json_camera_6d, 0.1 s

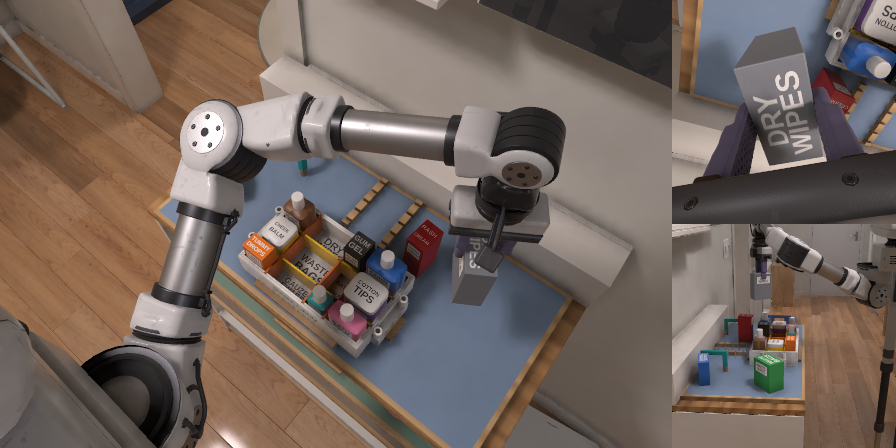R 201 36 698, 3 50 86, -99 -10 10, 44. Base. Camera 908, -3 -51 -86
{"arm": {"position": [0.201, 0.036, 0.698], "rotation": [-0.137, 0.857, -0.496, -0.990, -0.101, 0.098], "gripper": 0.044}, "base": [0.000, 0.000, 0.000]}

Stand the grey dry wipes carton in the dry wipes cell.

{"arm": {"position": [0.152, -0.008, 0.684], "rotation": [0.089, 0.856, -0.509, -0.996, 0.088, -0.026], "gripper": 0.040}, "base": [0.000, 0.000, 0.000]}
